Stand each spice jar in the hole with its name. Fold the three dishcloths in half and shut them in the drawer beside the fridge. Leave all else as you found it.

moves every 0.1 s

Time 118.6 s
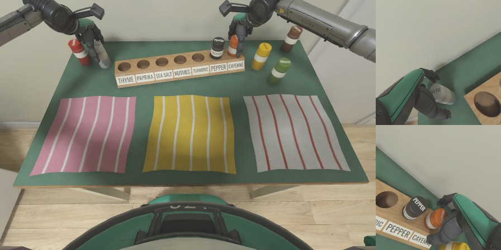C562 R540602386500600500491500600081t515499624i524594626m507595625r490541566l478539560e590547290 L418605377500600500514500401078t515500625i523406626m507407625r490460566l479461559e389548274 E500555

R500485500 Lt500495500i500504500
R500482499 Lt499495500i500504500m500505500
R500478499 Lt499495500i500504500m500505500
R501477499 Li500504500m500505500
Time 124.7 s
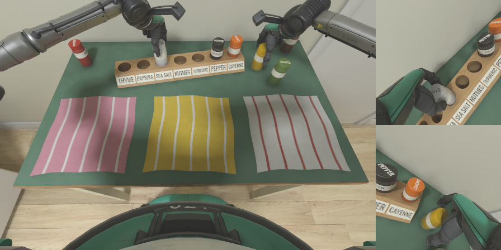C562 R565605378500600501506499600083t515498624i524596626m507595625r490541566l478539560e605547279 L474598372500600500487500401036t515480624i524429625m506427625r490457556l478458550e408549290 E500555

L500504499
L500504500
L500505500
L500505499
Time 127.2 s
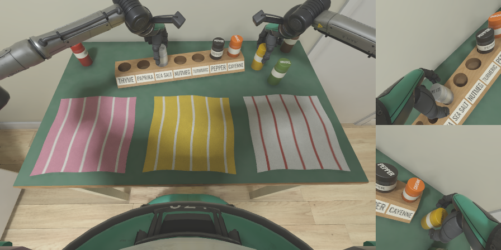C562 R565605378500600501506499600056t515513624i524587626m507580625r490541566l478539560e605547279 L474603372500600500487500401073t515497625i524409626m507409625r490460561l478460555e409551289 E500555

Rt500504500i500497500m500495500 Lt500505500r500500502l500500502
Ri500496500m500495500 Lr500501503
Rt500503500i500496500m500495500 L500500500l501500502
Rt500503500i500496500m500495500 Lr500500502
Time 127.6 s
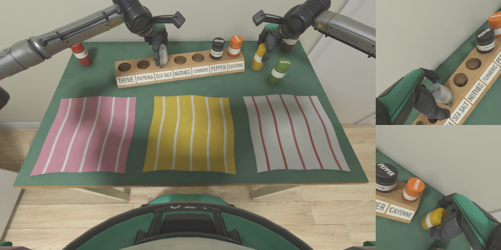C562 R565605378500600501506499600047t515517624i524582626m507574625r490541566l478539560e605547279 L474603372500600500487500401078t515500625i524407626m507407625r490461564l478461557e409551289 E500555

Rt500503500i500496500m500495500 Lr500500502l500500502
Rt500504500i500495500m500495500 Lr500499501l500500502
Rt500499500i500495500m500499500
Ri500495500
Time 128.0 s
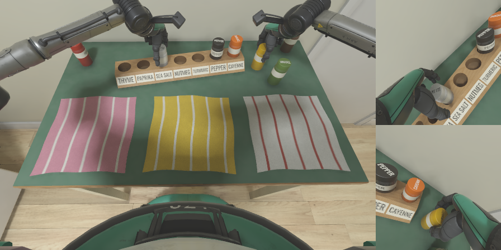C562 R565605378500600501506499600042t515517624i524576626m507572626r490541566l478539560e605547279 L474603372500600500487500401078t515500625i524407626m507407625r490460566l478461559e409551289 E500555

Ri500494500 Ll501500501
Ri500494499 Lr500500501
Ri500494500
Rt500501500i500499500m500499500
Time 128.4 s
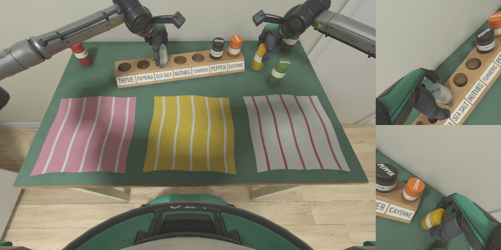C562 R565605378500600501506499600041t515516624i524571626m507572626r490541566l478539560e605547279 L474603372500600500487500401078t515500625i524407626m507407625r490460566l479461560e409551289 E500555

Rt501509499i500497499m500496498r500500499l501500499
Rt501513498i499495498m499494498r500500497l501500497
Rt501511499i499495499
Rt501512498i499494499r500500497l501500497
Rt501514498i499493499m500493498r500500497l501500497
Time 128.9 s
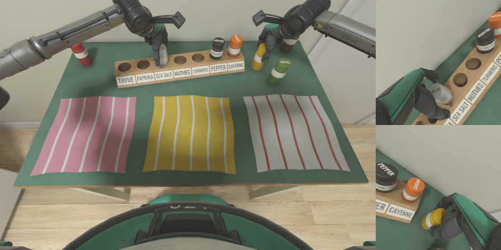C562 R565605378500600501506499600038t515518624i523571625m506571625r490540563l479539557e605547279 L474603372500600500487500401078t515500625i524407626m507407625r490460566l479461560e409551289 E500555

hold
Ri499491498m500492498r500500497l500500498
Rt501515497r500500497l500500498
R500498500 L500499500t500502500i500498500m500497500
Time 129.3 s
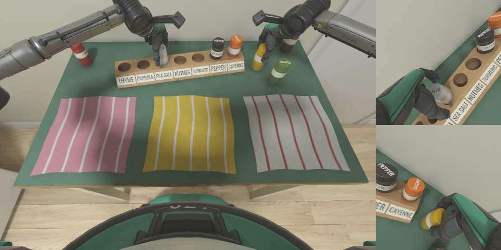C562 R565605378500600501506499600037t515518624i523571625m506570625r490540559l479539553e605547279 L474603372500600500487500401078t515500625i524407626m507407625r490460566l479461560e409551289 E500555

R500492500m500493498r500501497l500501498 L500492500
R500483500 L500484499
R500473499 L500476499
R500466499t500516497r499501499l500501499 L499470499
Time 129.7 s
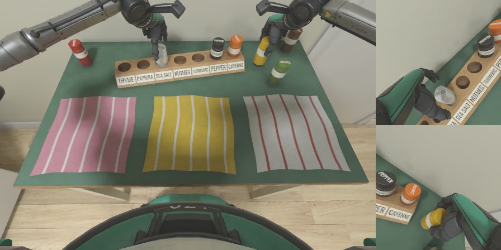C562 R564596378500600501506499600037t515518624i523571625m506570625r490541557l479540552e606545278 L474595372500600500487500401083t514502625i524405626m507404625r490460566l479461560e408549289 E500555

R500460500t500518496i499490498m500491497 L493469500
R499458500t501520496i499489498r499501499l500501499 L486472501500498500500
R491462499500499500500t501521496m500490497r500502499 L476480502500496500500
R483470499500497500500l500501500 L466489503500495500500e483492491
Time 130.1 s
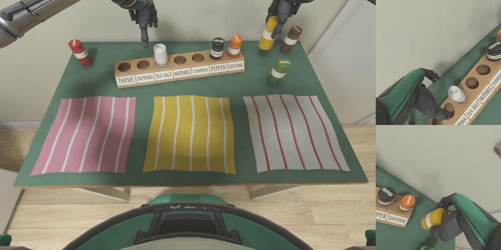C562 R562580378500600501505499600037t514519624i524570625m506570625r490543556l478541551e606539279 L466585373500600500491500400083t514502625i524405626m507404625r490460566l479461560e405545289 E500555

R471480499499495500500 L460494504500495500500e481493489
R462488499499494500500 L459495505500494500500e482495488
R457493499500493500500 L459495505500494499500
R456493499500493500500 L459495505500494499500
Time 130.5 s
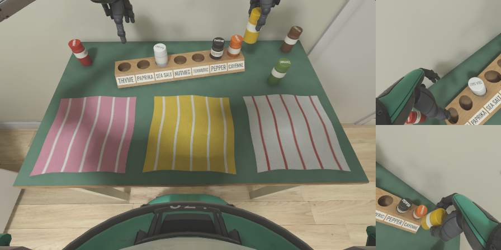C562 R546575377500600500496500600037t514519624i524570626m506570625r490543556l478542551e601538285 L448583375500600500499500400083t514502625i524405626m507404625r490460566l479461560e397543283 E500555

R456495499500493500500 L459496504500494500500
R457497501500494500500 L459497505500494500500
R457500502500494500500 L459500505500494500500
R456502504500494500500 L459502505500494500500
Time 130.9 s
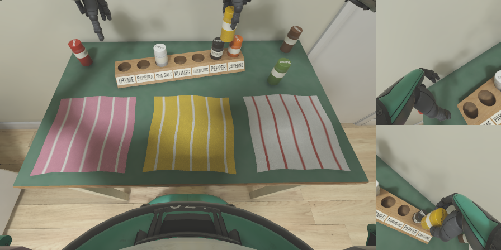C562 R527575378500600500486500599037t514519624i524570626m506570625r490543556l478542551e591538292 L430582377500600500508500400083t514502625i524405626m507404625r490460566l479461560e392542279 E500555

R457503504500494500500 L459503504500494500500e491496492
R458504504501494500500 L459504504500494500500e492496492
R465511504501495501500 L459504504500494500500e493498492
R474520503500496501500 L460505504500494501500e495499495
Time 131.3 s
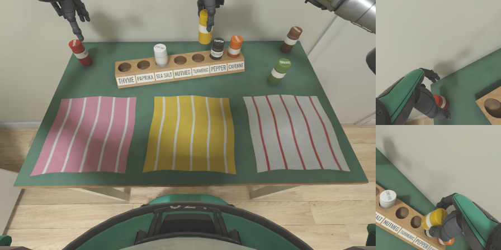C562 R510579379500600500478500598037t514519624i524570626m506570625r490543556l478542551e580539297 L412584379501600500517500402083t514502625i524405626m507404625r490460566l479461560e388541275 E500555

R485528501500497500500 L464506504500494501500
R494531501 L470508504500495500500
R499527501501499500500 L477509502
R499520500t503520495 L484508501501498500500
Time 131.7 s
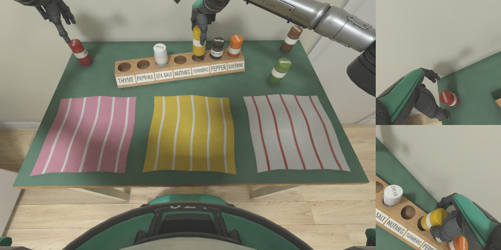C562 R507591380500600500476500597037t514519624i524570626m506570625r490543556l478542551e576543297 L400588380500600500523500403083t514502625i524405626m507404625r490460566l479461560e387542273 E500555

R500509500 L491505500
hold
hold
hold
R500500499
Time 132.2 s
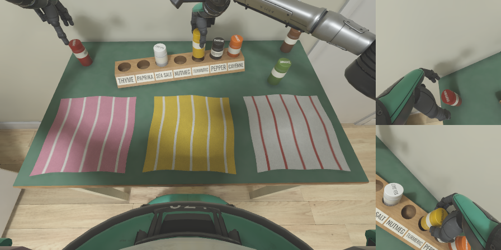C562 R507593380500600500476500597037t515519624i524570626m506570625r490543556l478542551e576545297 L398589381500600500524500403083t514502625i524405626m507404625r490460566l479461560e387542273 E500555

hold
R500501500
R501503500
R500505500
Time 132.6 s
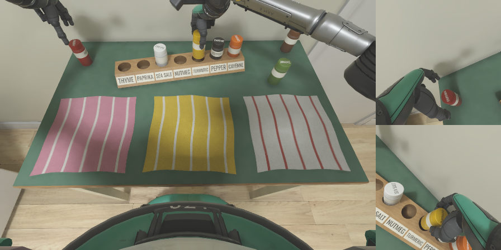C562 R507594380500600500476500597037t515519624i524570626m506570625r490543556l478542551e576545297 L398589381500600500524500403083t514502625i524405626m507404625r490460566l479461560e387542273 E500555

R500505500
R500505499
R500504499
R500504500
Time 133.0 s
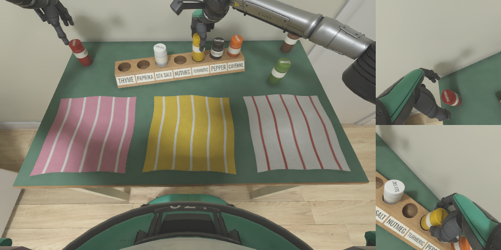C562 R507596380500600500476500597037t515519624i524570626m506570625r490543556l478542551e576546297 L398589381500600500524500403083t514502625i524405626m507404625r490460566l479461560e387542273 E500555

R500505500t501520496m500491497
R500505499
R500505499
R500505500
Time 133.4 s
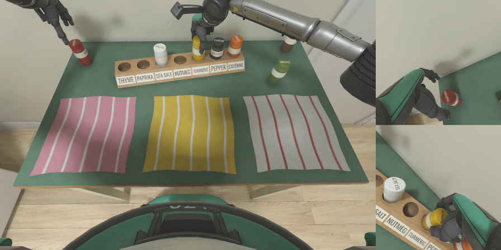C562 R507599380500600500476500597037t515519624i524570626m507570625r490543556l478542551e576547297 L398589381500600500524500403083t514502625i524405626m507404625r490460566l479461560e387542273 E500555

R500505500
R500504500
R500504500
R500504499
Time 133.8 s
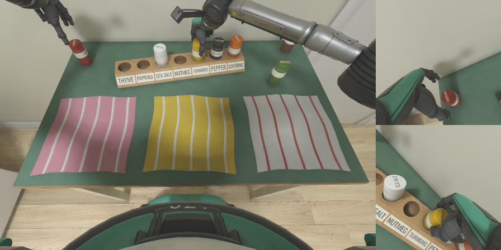C562 R507602380500600500476500597037t515519624i524570626m507570625r490543556l478542551e575548297 L398589381500600500524500403083t514502625i524405626m507404625r490460566l479461560e387542273 E500555

R500505499
R500505500
R500505500
R500506499
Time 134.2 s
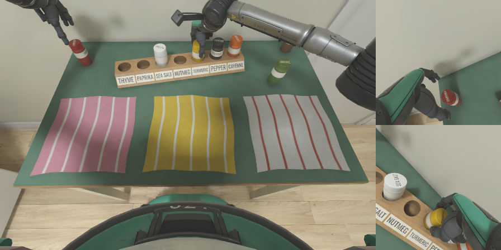C562 R507603380500600501476499597037t514519624i524570626m507570625r490543556l478542551e575549297 L398589381500600501524501403083t514502625i524405626m507404625r490460566l479461560e387542273 E500555

R500499500
hold
hold
hold
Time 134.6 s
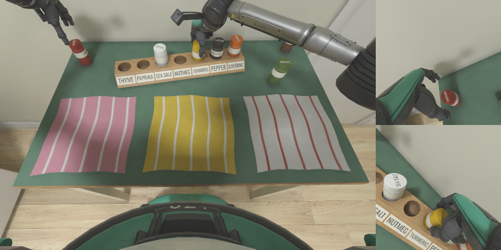C562 R507603380500600500476500597037t514518624i524570626m507570625r490543556l478542551e575548297 L398589381500600500524500403083t514502625i524405626m507404625r490460566l479461560e387542273 E500555

hold
hold
R500500499t501512499i499494499m500495499 L500503500
Rt500501500i500499500m500499500 L500508500
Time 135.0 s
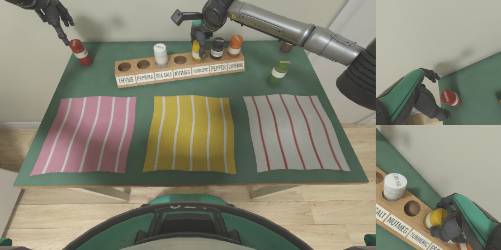C562 R507603380500600501476500597037t514518624i524570626m507570625r490543556l478542551e575548297 L398590381500600500524500403083t514502625i524405626m507404625r490460566l479461560e387542273 E500555

Rt500499500i500501500m500501500 L500513500
Rt500499500i500502500m500502500 L500516500
Rt500498500i500502500m500502500 L500519500
Rt500498500i500503500m500502500 L500520500
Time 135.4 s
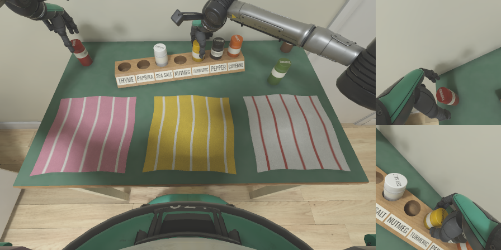C562 R507603380500600500476500597042t514516624i524573626m507573626r490543556l478542551e575548297 L398597381500600500524500403083t514502625i524405626m507404625r490460566l479461560e387545273 E500555

Rt501493500i500509500m500509500r500499502l500499501 L500518500
Rt501489500i500514500m500514500r500498506l501498505 L500516499
Rt501487500i500515500m500516500r500499504l500499503 L501513499
Rt500492500r500498506l501498506 L501510500
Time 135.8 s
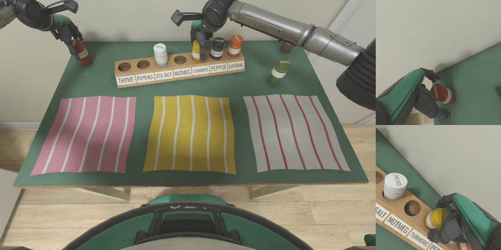C562 R507603380500600500476500597069t515504625i524588626m507588626r490542560l478540555e575549297 L399604380500600500524500403083t514502625i524405626m507404625r490460566l479461560e388547273 E500555

Rr500499505 L500504500
hold
Rl500500502
Rr500500501
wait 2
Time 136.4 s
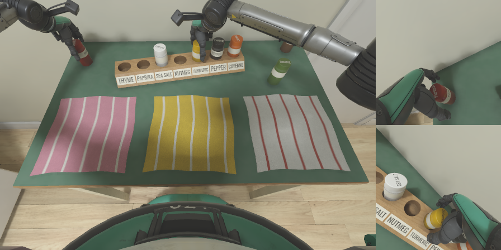C562 R507603380500600500476500597073t514502624i524590626m507591626r490541565l478539559e575549297 L398605380500600500524500403083t514502625i524405626m507404625r490460566l479461560e388548273 E500555

R500492500t501501500i500501500m499500500 Lt501496500i500504500m500505500
R500482500t501507500i499499500m499497499
R501473500t500502500i500500499m500498500 Li500504500m500505500
R501468500t500505500i500499500m500497500 Lt500496500i500504500m500505500
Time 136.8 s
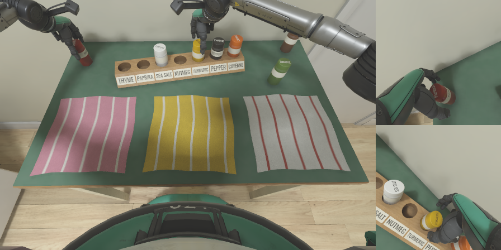C562 R507594380500600501476499597068t515506624i524590625m506589625r490541566l478539559e576546297 L398605380500600500524500403074t515498625i524409626m507410625r490460566l479461560e388548273 E500555

R506467500500501500500t500498500i500499500m500501500 Lt500496500i500504500m500505500
R513470501500503500500m500501500 Li500504500m500505500
R524480503501505500500 Lt500496500i500505500m500505500
R535490504501507500500 Lt500496500i500505500m500505500
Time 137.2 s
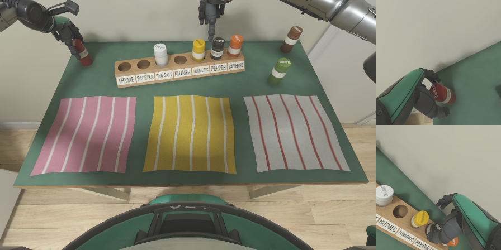C562 R515584381500600502481498598070t515505625i524589626m506589625r490541566l478539559e580541297 L398605380500600501524500403063t515494625i524415626m507416625r490460566l479461560e389548273 E500555

R541496504501509500500 Li500505500m500505500
R543497505502510500500 Lt500496500i500505500m500505500
R542498505502509500500 Lt500496500i500505500m500505500
R542498504502509500500 Lt500496500i500505500m500505500
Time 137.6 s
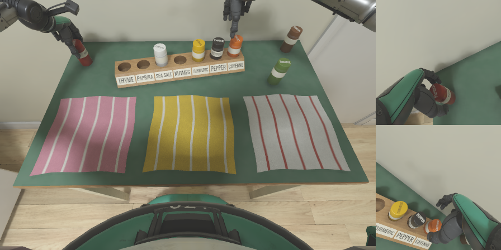C562 R533583384500600504495496600070t515505625i524589626m506589625r490541566l478539559e590540292 L398605380500600500524500403053t515489625i524421626m507422625r490460566l479461560e388548273 E500555

R542498504501509500500 Lt500496500i500505500m500505500
R543498505501509500500 Lt500496500i500505500m500505500
R543498505502510500500 Lt500496500i500505500m500505500
R542498505502510500500 Lt500496500i500506500m499500500
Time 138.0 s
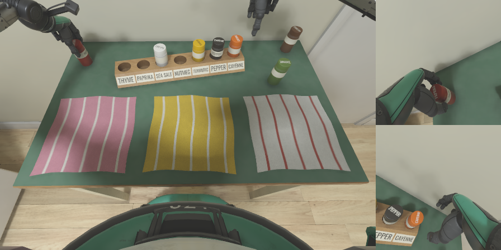C562 R552582386501600507510493599070t515505625i524589626m506589625r490541566l478539559e597539287 L398605380500600501524500403042t515485625i524427626m506427625r490460566l479461560e388548273 E500555

R542499507502509500500 Lt500495500i500506500m500499500
R541500509502509500500 L500500500t500495500i500506500m500498500
R540501511502509499500 Lt500499500i500502500m500501500
R540502514502508499500 Lt500493499i499504499m500505499r500500498l500500499
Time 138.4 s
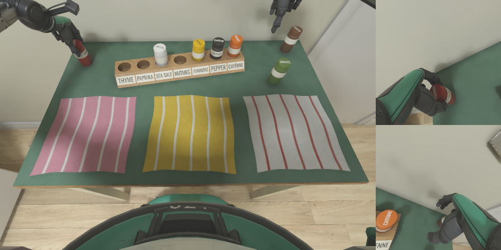C562 R570582391502600509523490597070t515505625i524589626m506589625r490541566l478539559e601539285 L398605381500600501524500403040t515483625i524429626m506426625r490460566l479461560e388548273 E500555

R540503515502508499500 Lt501486497i498508498m500508498r500500497l500500497
R540503515502508499500 Lt502481496i498510497m500509497
R539502515502508499500 Lt501486497i499508498m500506498r500500497
R538502515502508499500 Lt501487498r500500497l501500498
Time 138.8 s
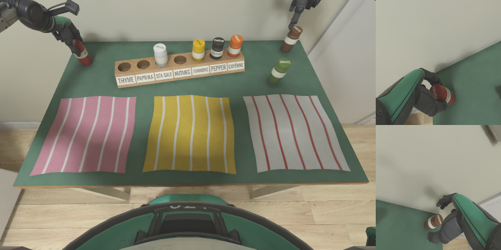C562 R588584397504599511534488593070t515505624i524589626m506589625r490541566l478539559e600539285 L398605380500600500524500403037t515481624i524430625m506428625r490460563l479461557e388548273 E500555

R533506513502507499500 Ll501499498
R527510512501505500500 Lr500500497l501499498
R518512509501504500500 Lr500500497l500500498
R511511506
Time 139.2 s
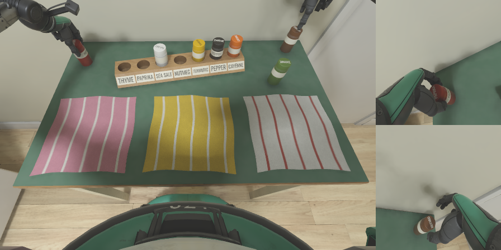C562 R598588402505599512541487590070t515505624i524589626m506589625r490541566l478539559e596540289 L398605380500600500524500403037t515481624i524430625m506428625r490460560l479460554e388548273 E500555

R505506503 Lr500499497l500500498
hold
hold
Lr499499499l500499499
R500500500
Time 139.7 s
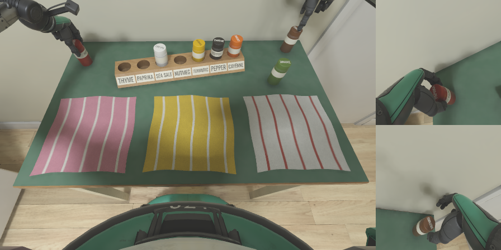C562 R599589403505599512541487590070t515505624i524589626m506589625r490541566l478539559e595540289 L398605380500600500524500403037t515481624i524430625m506428625r490459557l479460552e388548273 E500555

R500501500 L500495500
R500502499 L500487500r500499499l500499499
R500504499 L500477500
R500505499 L501469499
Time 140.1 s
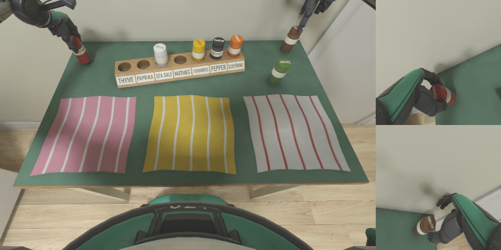C562 R599590403505599512541487590070t515505624i524589626m506589625r490541566l478539559e595541289 L398600381500600501524501403037t515481624i524430625m506428625r490458556l478458551e388546273 E500555

R499507499 L506468498t502485497i499508498r500499499
R499508499500501499500 L514471496499502500500t502482496i499510497m500507498
R500508499 L524479494499504500500t502480496m500508498e498490500
R500508499 L534487492500505500500t502481496e499494501
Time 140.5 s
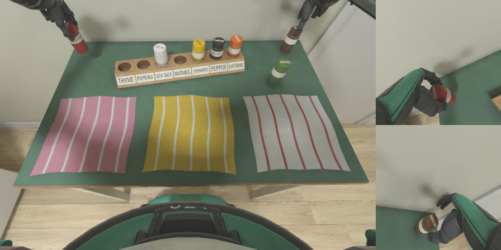C562 R599594402506599512542486590070t515505624i524589626m506589625r490541566l478539559e594542289 L404588379500600500521500402037t515481624i524430625m506428625r490457556l478458551e387542273 E500555

R500508499 L540493491500506500500
R500509499 L542495491499507500500i498510498
R500508500 L542495491499507500500
R500508500 L542497491500506500500
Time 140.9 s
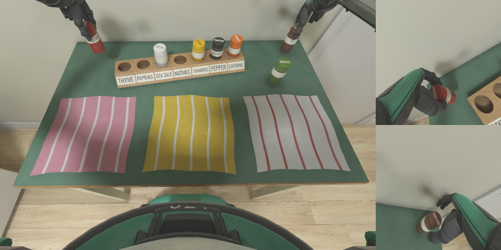C562 R599597402506599512542486590070t515505624i524589626m506589625r490541566l478539559e594544289 L422586375500600500512500401037t515481624i524430625m507428625r490457556l478458551e388543274 E500555

R500508500 L543499491500506500500
R500508499 L543500491500506500500
R500508499 L542502491500506500500e510501510
R500509500 L542503492500506500500e511501511
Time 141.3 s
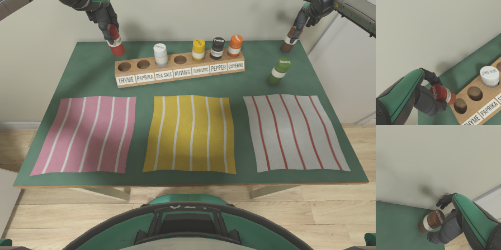C562 R599601402506599512542486590070t515505624i524589626m506589625r490541566l478539559e593545289 L441586372500600500503500400037t515481624i524430625m507428625r490457556l478458551e392544278 E500555

R500508500 L539505493500505500500e512503511
R500507500 L532510494499504500500
R500505500 L524512496499503499500
R500505499 L516513498500502499500
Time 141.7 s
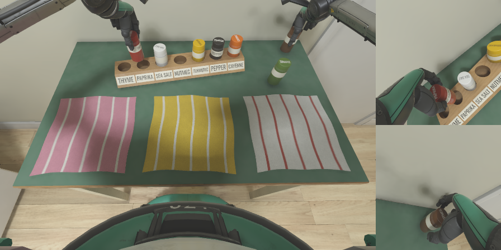C562 R598605402506599512542486590070t515505624i524589626m506589625r490541566l478539559e591546290 L455590369500600499497499400037t516481624i524430625m507428625r490457556l478458551e396546282 E500555

L509510499
hold
hold
hold
R500500500 L500500499
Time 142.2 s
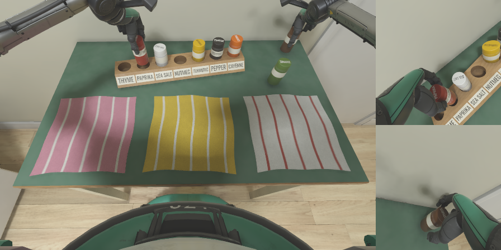C562 R599605402506599512542486590070t515505624i524589626m506589625r490541566l478539559e592546290 L458593369500600500496500400037t516481624i524430625m507428625r490457556l478458551e398547283 E500555

L499503499
L499505499
L499505499
L499504500
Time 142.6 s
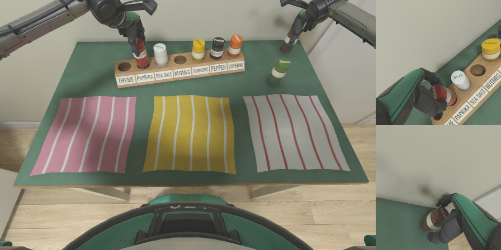C562 R599605402506599512542486590070t515505624i524589626m506589625r490541566l478539559e591547290 L457595369500600500496500400037t516481624i524430625m507428625r490457556l478458551e397548282 E500555

L500504500
L501505499
L500505499
L500505500
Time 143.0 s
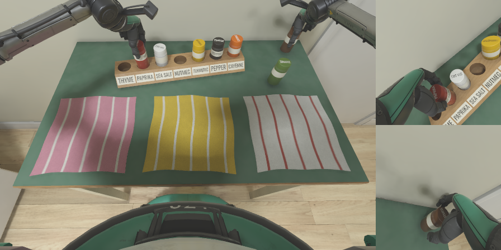C562 R599605402506599512542486590070t515505624i524589626m506589625r490541566l478539559e591547290 L457597369500600500496500400037t516481624i524430625m507428625r490457556l478458551e398549282 E500555

L500505500
L500505500
L500505500
L500505500
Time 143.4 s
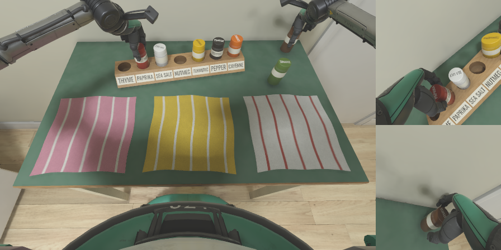C562 R599605402506599512542486590070t515505624i524589626m506589625r490541566l478539559e591547290 L457600369500600500496500400037t516481624i524430625m507428625r490457556l478458551e398550282 E500555

L500504499
L500504499
L500505500
L500505500
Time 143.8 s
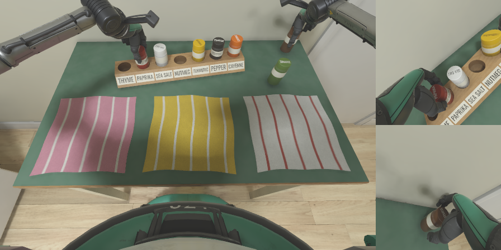C562 R599605402506599512542486590070t515505624i524589626m506589625r490541566l478539559e591547290 L457602369500600500496500400037t516481624i524430625m507428625r490457556l478458551e398551282 E500555

L500505500
L500505499500500501500
L500499499500500500500
hold
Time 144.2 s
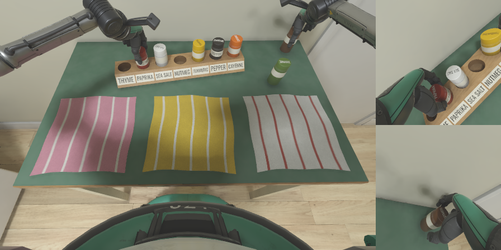C562 R599605402506599512542486590070t515505624i524589626m506589625r490541566l478539559e591547290 L457603369500600500496500400036t516481624i524430625m506428625r490457556l478458551e398551282 E500555

L499499500500500500500
hold
hold
L500500500t500481496m499508497
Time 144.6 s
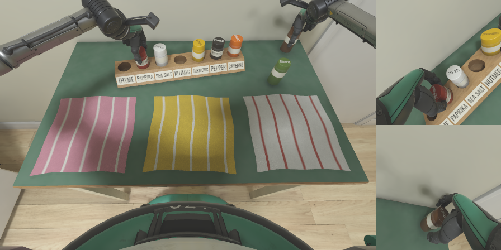C562 R599605402506599512542486590070t515505624i524589626m506589625r490541566l478539559e591547290 L457603369500600500496500400037t516481624i524430625m506428625r490457556l478458551e398551282 E500555

Rt500503500i500498500m500497500 Lt500487497i499508498m499506498
Rt500505500i500496500m500495500 Lt500496500i500502500m500502500
Rm500495500 Lt500501500i500499500m501499500
Rt500504500i500496500m500495500 Lt500501500i500498500m501498500
Rt500504500i500496500m500495500 Lt500501500i500498500m500498500
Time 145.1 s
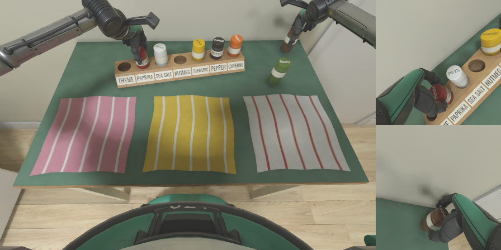C562 R599605402506599512542486590060t515509625i524585626m506584625r490541566l478539559e591547290 L457603369500600500496500400040t516483624i524428626m507427625r490457556l478458551e398551282 E500555

Rt500504500i500496500m500495500 Lt500502500i500498500m500497500
Rt500504500i500496500m500495500 Lt500506500i500492500m500494500r500501502l500501501
Rt500504500i500495500m500495500 Lt500511500i500487500m500489500r500502504l501502503
Rt500504500i500495500m500495500 Lt500515500i500483500m500485500r500502507l501502506
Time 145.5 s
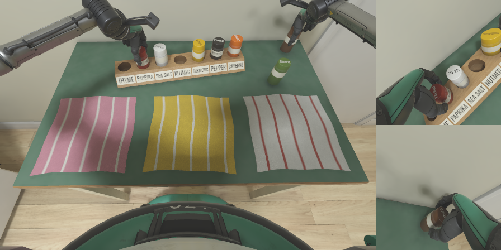C562 R599605402506599512542486590050t515514625i524580626m506578626r490541566l478539559e591547290 L457603369500600500496500400053t516488624i524421626m507420625r490458557l478459552e398551282 E500555

Rt500504500i500495500m500495500 Li500486500m500486500l500501503
Rt500504500i500494500m500495500 Ll500500502
Rt499500500i500494500m500495500 Lt499502500r500500502l500500502
Rt500499500i500494500m500495500 Lr500500502
